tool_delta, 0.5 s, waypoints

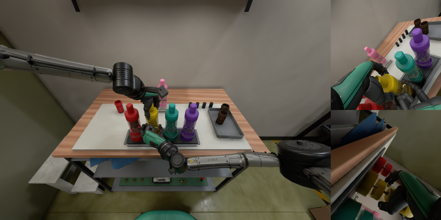R -59 423 349, -1 11 99, -100 0 -1, 49, tips 14 16 124, 24 80 126, 6 80 125, -10 40 59, -21 41 54. L -58 325 354, -1 100 -1, -36 -1 -93, 50, tips 15 -12 125, 24 -76 125, 6 -79 125, -11 -43 56, -22 -42 51. Base. Head 0 38. Camera 521, 0 67 75, 100 0 0

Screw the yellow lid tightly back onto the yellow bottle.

R500499499500500500486t505541486i498475495m499474492r500501498l500501498 L499499502502499590485t502461489i498520495m500520494r500500500l501500501 B500500500
